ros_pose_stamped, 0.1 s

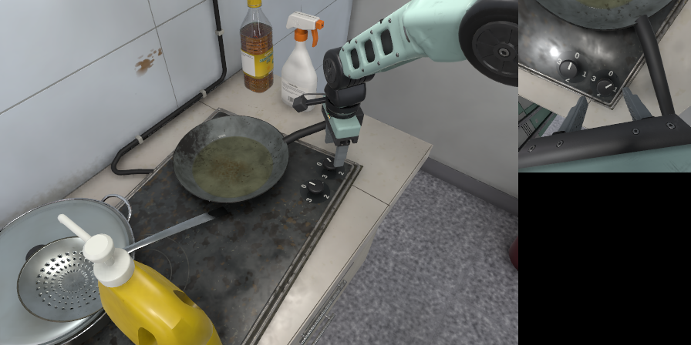R 687 212 68, 0 1 -100, 100 6 0, 64. Camera 130 408 686, 64 -2 -77, -9 -99 -5
pose: {position: {x: 0.6869, y: 0.2120, z: 0.0678}, orientation: {x: -0.687, y: -0.727, z: -0.004, w: 0.001}}
gripper: {position: 0.0636}

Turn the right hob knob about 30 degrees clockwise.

pose: {position: {x: 0.6759, y: 0.1981, z: 0.1129}, orientation: {x: -0.687, y: -0.727, z: -0.002, w: 0.001}}
